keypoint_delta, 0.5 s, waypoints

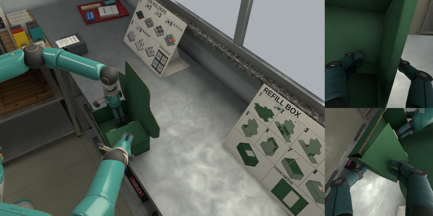R -141 861 631, 1 68 73, 31 -69 65, 51, tips 0 -36 146, 12 32 147, -12 32 147. L -215 926 852, -4 100 4, -54 -6 84, 72, tips 0 45 145, 12 -44 147, -12 -44 147. Base. Camera 948, 0 72 70, 100 0 0

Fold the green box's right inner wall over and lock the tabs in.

R495511499541483516497504492t500510498i500493499m500494499 L501517498489494511493503503t500500500i500500500m500492501
